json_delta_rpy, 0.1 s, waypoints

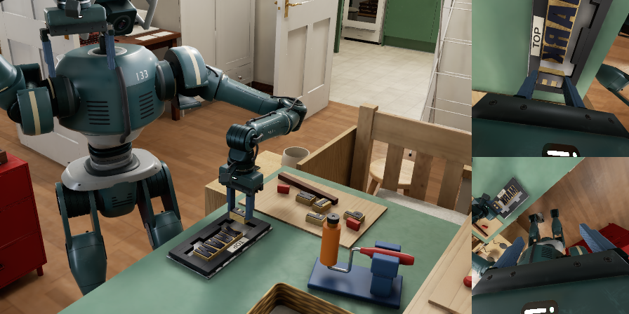R 318 -126 1328, 0 0 -100, 0 -100 0, 110. L 385 216 915, 1 -1 -100, -92 -38 -1, 49. Base. Camera 1369 -326 1627, -79 42 -44, 47 88 1

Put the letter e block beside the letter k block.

{"right": {"position": {"x": -0.7, "y": 0.5, "z": 0.2}}, "left": {"position": {"x": -0.8, "y": -3.5, "z": -7.3}, "rotation": {"roll": 0.2, "pitch": -0.2, "yaw": 1.1}, "grip": 0.35}, "base": {"forward": -0.4, "left": -0.4, "turn_left": 0.0}}
